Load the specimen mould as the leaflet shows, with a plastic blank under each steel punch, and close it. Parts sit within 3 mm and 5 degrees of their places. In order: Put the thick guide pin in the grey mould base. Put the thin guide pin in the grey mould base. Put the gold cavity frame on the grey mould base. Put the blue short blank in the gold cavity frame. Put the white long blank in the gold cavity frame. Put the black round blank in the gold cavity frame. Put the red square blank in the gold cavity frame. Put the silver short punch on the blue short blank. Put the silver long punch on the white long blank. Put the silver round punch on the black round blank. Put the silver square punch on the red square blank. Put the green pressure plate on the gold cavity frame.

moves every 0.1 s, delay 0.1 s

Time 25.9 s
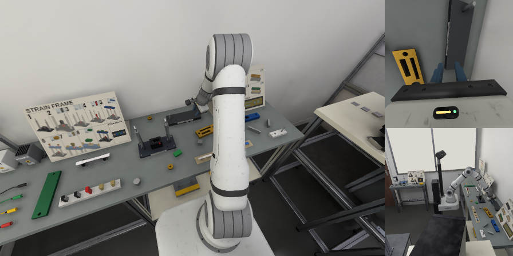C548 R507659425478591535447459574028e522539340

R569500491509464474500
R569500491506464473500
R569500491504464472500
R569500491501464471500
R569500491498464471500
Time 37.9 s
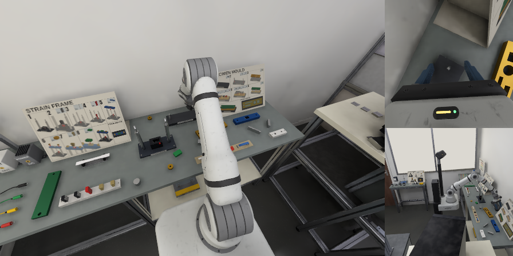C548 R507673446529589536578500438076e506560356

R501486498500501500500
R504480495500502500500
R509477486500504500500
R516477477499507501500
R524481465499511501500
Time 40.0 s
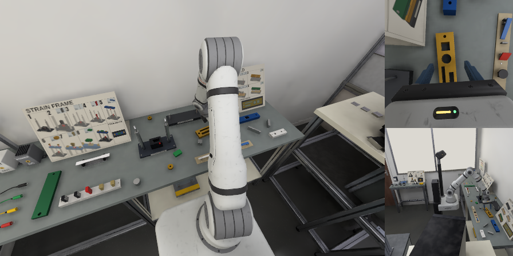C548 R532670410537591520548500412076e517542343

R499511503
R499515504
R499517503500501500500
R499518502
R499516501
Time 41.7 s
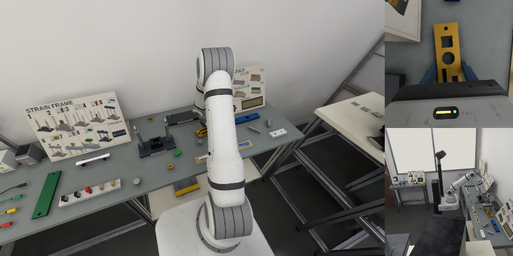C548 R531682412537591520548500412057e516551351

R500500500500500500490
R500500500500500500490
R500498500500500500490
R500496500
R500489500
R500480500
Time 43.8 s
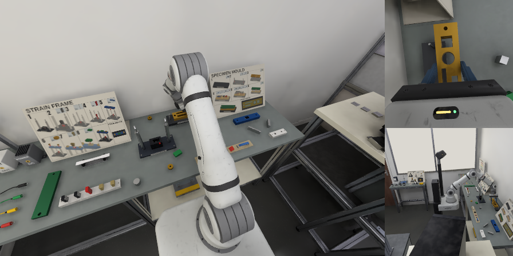C548 R495663427540591514534500406056e498554349

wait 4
R500498499
hold
R500498499
hold
hold
R497498503
R492498508
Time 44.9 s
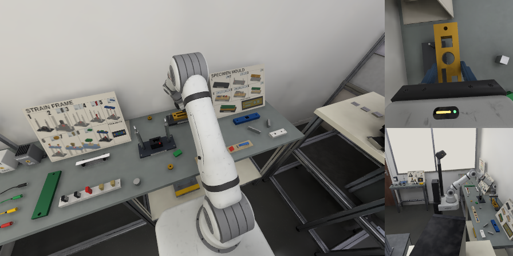C548 R495663427540591514534500406056e498554349

R486499513500501500500
R483499516
R483499517501500501500
R484499516501500501500
R489501511
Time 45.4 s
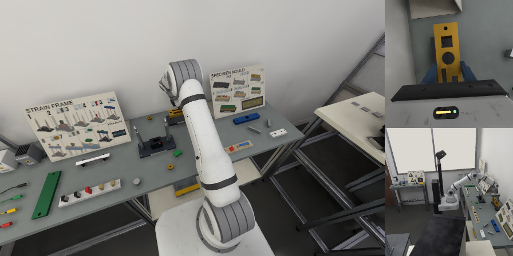C548 R487663435539591514533500406056e494560353

R494503506
R498504502
R500504500
R500508500
R500511500
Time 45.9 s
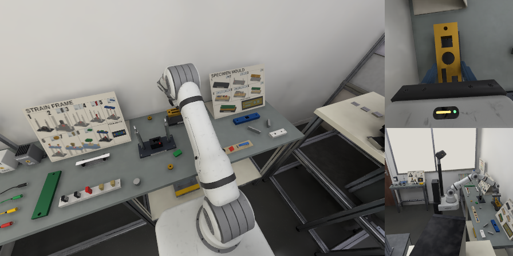C548 R485665437539591514533501405056e492564355

R500513500
R500514499
R500515499
R500515499
R500511500
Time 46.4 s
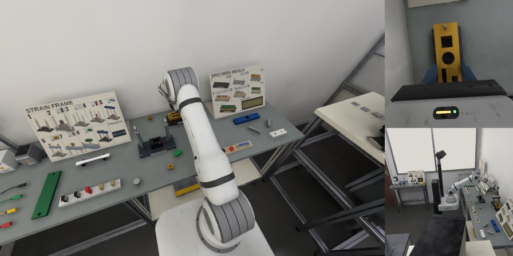C548 R485673437539591514533501405056e492568357

R500508499
hold
hold
hold
R500500500500500500510
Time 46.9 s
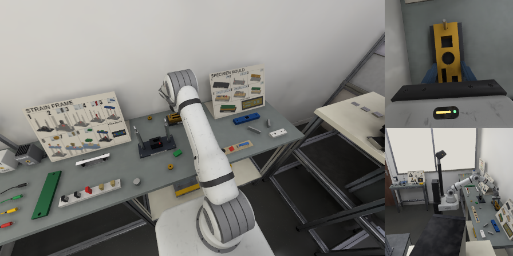C548 R485677437539591514533500406056e491571358

hold
hold
hold
hold
R500497499
R500493499
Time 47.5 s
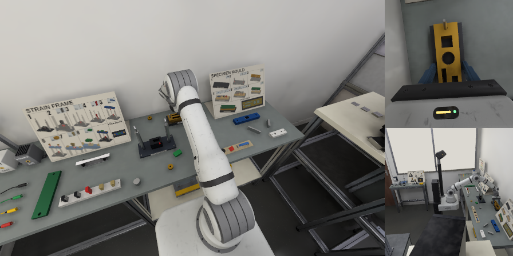C548 R485677437539591514533500406066e491571358

R500484500
R502477499
R508472495
R516471490
R526474484501501499500
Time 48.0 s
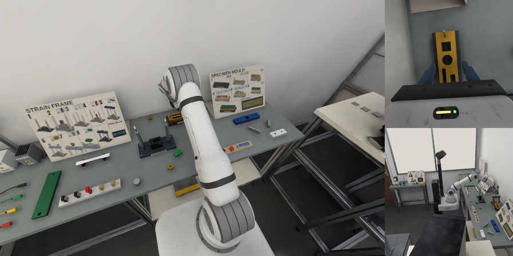C548 R487666436539591514533501406066e493565355

R535480478501501498500
R545488471501502497500
R552494467501502496500
R556497465501502496500
R556498464501501497500
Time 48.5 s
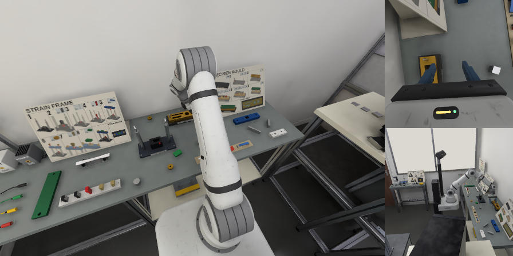C548 R509659423543589515531501405066e502549347

R557499463501501497500
R557499463501502496500
R556499464501502496500
R556499465502502496500
R557499464
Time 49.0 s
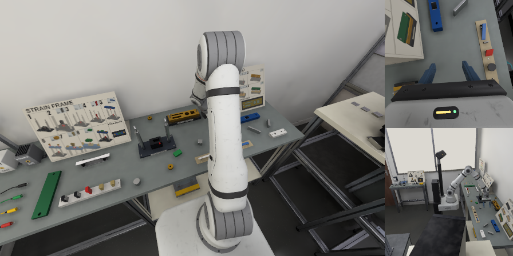C548 R538659404549586516528502404066e516538337

R557499464501502497500
R555499465501502496500
R552501467501502496500
R546506471501501497500
R538511476501501497500
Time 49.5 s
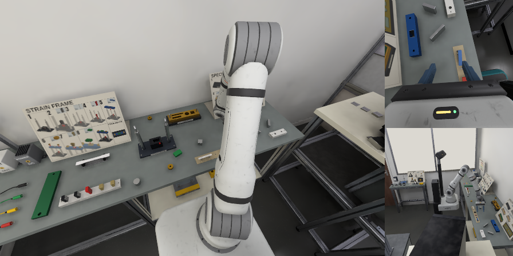C548 R567659387554583517526503403066e529532330

R526514483
R516514489
R508512495
R504509498
R501505500
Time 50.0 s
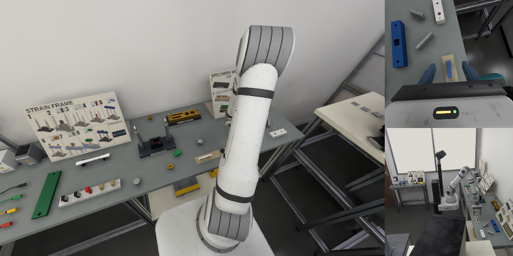C548 R578666381555581517525504403066e537534332

R500502500
hold
hold
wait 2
R500502500500500500468
R500505501
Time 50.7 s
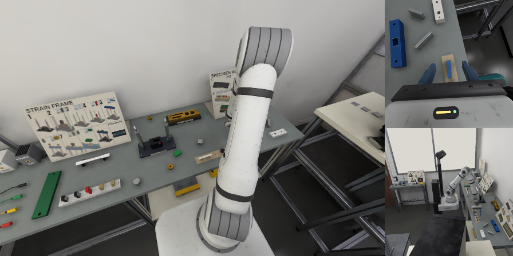C548 R578667381556581517525504403066e537535333

R499511501500501499500
R499515501
R499519502
R500520502499500500500
R500518501
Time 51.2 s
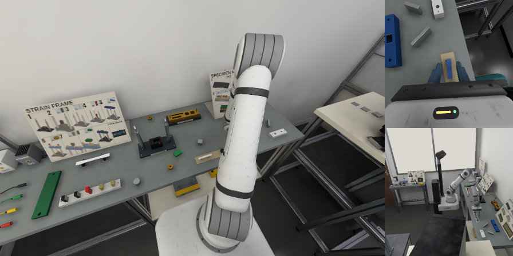C548 R577674381556581517524503403034e538539339

R500514500
R500509500
R500505500
hold
hold
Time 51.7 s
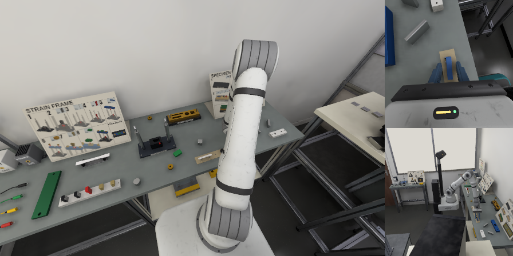C548 R577680381556581516524502403034e539544344

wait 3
R500500500500501500496
hold
hold
R500500500500500500496
hold
